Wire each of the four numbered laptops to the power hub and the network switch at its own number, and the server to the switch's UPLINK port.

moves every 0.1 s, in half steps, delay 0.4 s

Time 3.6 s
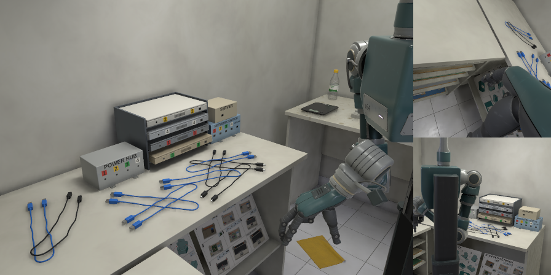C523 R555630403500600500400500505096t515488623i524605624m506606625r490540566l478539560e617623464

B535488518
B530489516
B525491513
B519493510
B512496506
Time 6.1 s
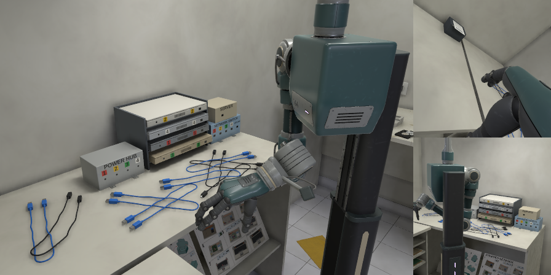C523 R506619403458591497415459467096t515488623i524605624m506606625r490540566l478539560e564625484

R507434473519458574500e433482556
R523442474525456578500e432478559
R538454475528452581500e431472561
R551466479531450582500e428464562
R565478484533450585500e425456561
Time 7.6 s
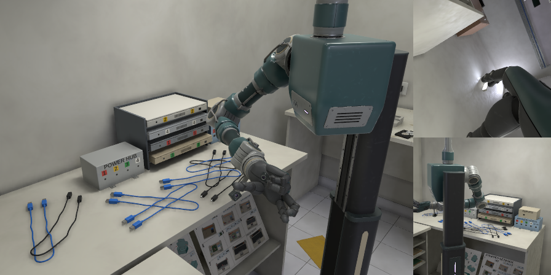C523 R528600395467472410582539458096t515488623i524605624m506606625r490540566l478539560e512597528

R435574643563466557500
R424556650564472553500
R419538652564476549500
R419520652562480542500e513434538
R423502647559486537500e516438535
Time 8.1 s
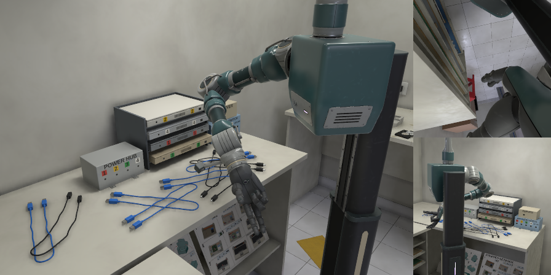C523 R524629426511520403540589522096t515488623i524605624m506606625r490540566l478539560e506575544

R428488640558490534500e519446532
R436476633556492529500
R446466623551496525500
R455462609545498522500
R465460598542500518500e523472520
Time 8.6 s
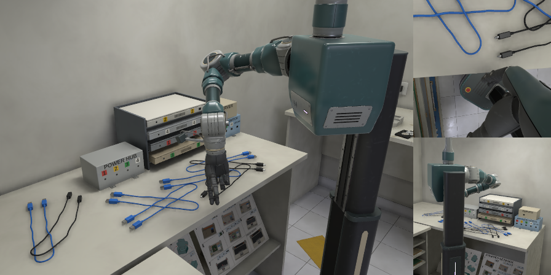C523 R503640468509573433494568573096t515488623i524605624m506606625r490540566l478539560e509557555

R472458583537502515500e518474515
R478460571532504513500e519482513
R485466558526504511500e520486515
R491472546520504509500e516490510
R495476534517502506500e512490508
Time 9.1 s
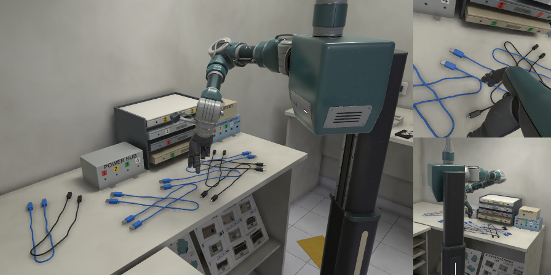C523 R488632502492596472480526594096t515488623i524605624m506606625r490540566l478539560e516547563

R497484520511502504500
R499492508
R501496503
R503498499502500501500
hold
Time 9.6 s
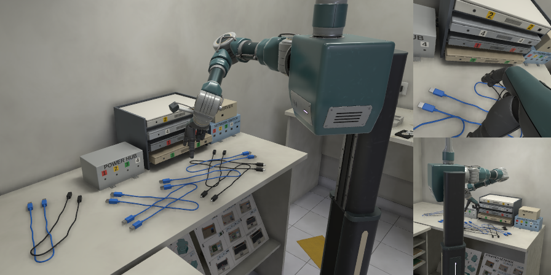C523 R483624519483598494481503598096t515488623i524605624m506606625r490540566l478539560e521543566

hold
hold
hold
R503498497
R506498496
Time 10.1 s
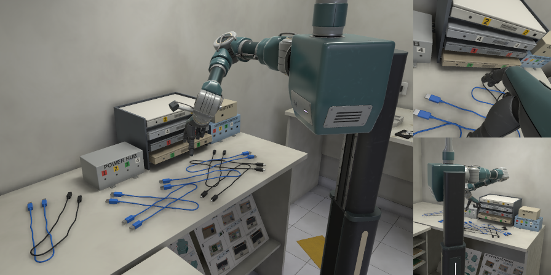C523 R483623520482598497482500598096t515488623i524605624m506606625r490540566l478539560e521543566

hold
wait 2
R489502501t500504501i500493501m500496500
R477510505t500509501i500487501m500491500
R463534509t500511501i500486501m500488500
R454556512499500502500t500513500i500488500m500488500
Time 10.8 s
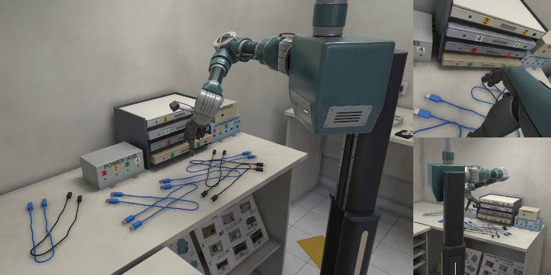C523 R483623520482598497482500598096t515488623i524605624m506606625r490540566l478539560e521543566

R454568512t500512500i500489500m500488500
R461568510t500513500i500489500m500488500
R475554506t500514500i500489500m500488500
R489536503499500502500t500513500i500488500m500488500
R498518499t500511500i500488500m500488500
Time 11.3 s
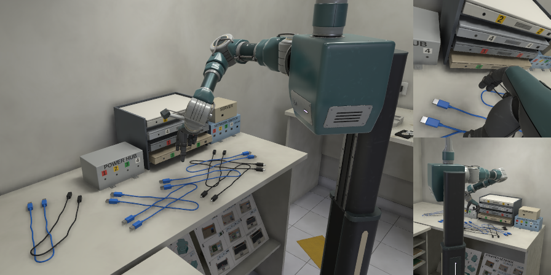C523 R474632523482598496482500598074t515501624i524589626m506593625r490540566l478539560e518545564

Rt500509500i500494500m500488500
Rt500509500i500494500m500495500
Rt500502500m500495500
Rt500503500m500497500
R498500499t500504499i500497499m500496499r500500499l501500499e498496499
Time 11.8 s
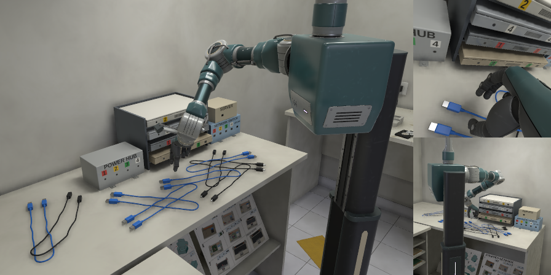C523 R469643524481598496482500598038t515520624i524571626m506574625r490540566l478539560e513550560

R486510497500494500500t500501500i500499500m500498500e490498492
R475524494500486500500t500505499i500497499m500497499
R469534492500482500500t501512497i499494498m500494498r500501498l500500498
R470538494500484500500t500500501i500501500m500501500r500500501l500500501
R480536496500488500500t500497501r500500501l500500501
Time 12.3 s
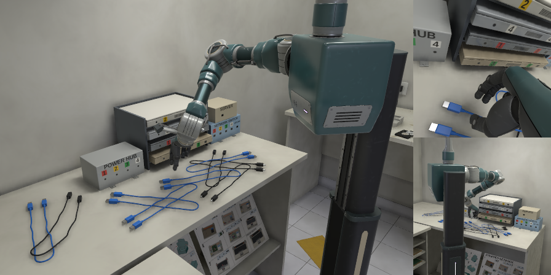C523 R468643524481598496481501598024t515527624i524566625m506567625r490540566l479539560e513550560

R491530497t499493502l500500501
R499524497500498500500
R501516498
hold
hold
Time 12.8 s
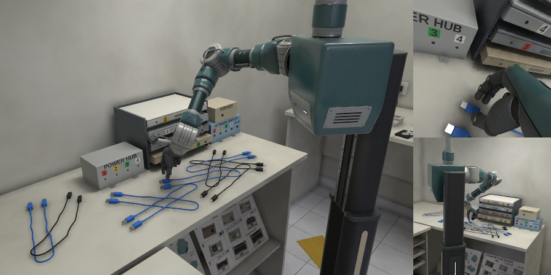C523 R461653523483598493468501595022t515529624i524565625m506566625r490540566l479539560e509553556

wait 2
R503500497
R503504497
R503506497502498501500
R503508497
R503508497
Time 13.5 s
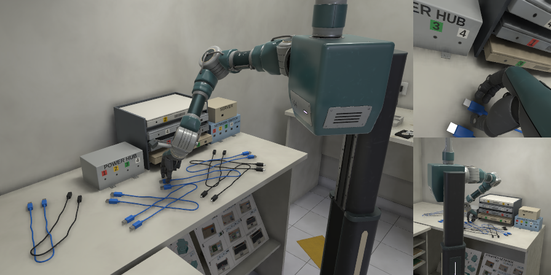C523 R460656523483598493468501595024t515527625i524566625m506567625r490540566l478539560e508555555

R501508498
R503498499
hold
hold
hold
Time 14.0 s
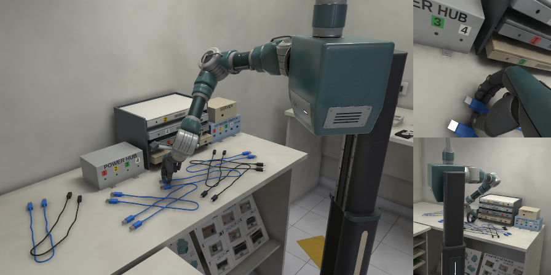C523 R461658523482598494467500595024t515527625i524566625m506567625r490540566l478539560e507556554

hold
Rm501500501
hold
R501500498
R501502498
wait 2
Rt500506500i500496500m500495500
R503502497
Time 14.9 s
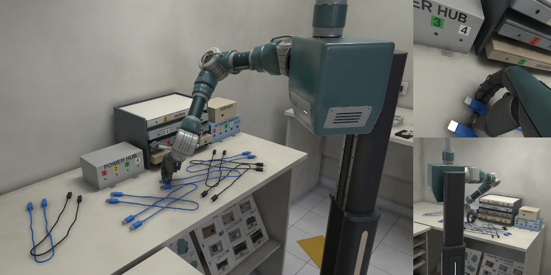C523 R461658523482598494467500595024t515527625i524566625m507566625r490540566l478539560e507556554

R503504497t500506500i500495500
Rt500505500i500495500m499495500
Ri500495500
Rt501514495i499494498m499494498r500500499l500500499
Rt504529487i498488495m499488494r500500497l501500497
Rt504534483i497486493m499486492
R503502497t503528487i498487494m499488494r500500497
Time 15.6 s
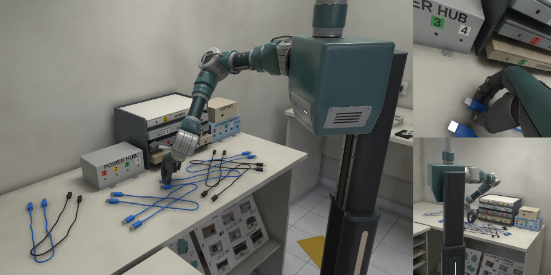C523 R461658523482598494467500595013t515533625i524561626m507561625r490540566l478539560e507556554

Rt503528487i497484494m500486494r500500497l501501497
Rt504530486i498483493m500485493
Ri497483494r500500497
Rt503529487i497484494r500501497l500500498
Rt503528487i497485494m498486494l500500498
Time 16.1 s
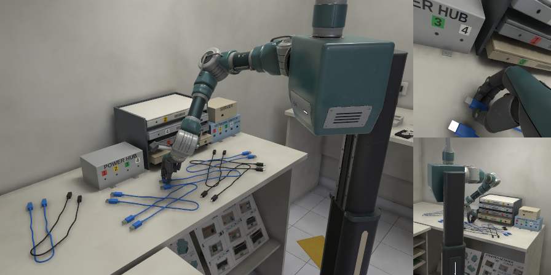C523 R461658523482598494467500594009t515537624i523561625m506560624r490540563l479539557e507556554

R507494498t503526489i498486495r500501497l500500498
R523478501m499487495l500501498
R544460508500502500500t502520492i498489496m500490496r500501498
R570448517500508500500t502516494i499490497m500491497
R590444526500514500500t502517494r499501499l500501499
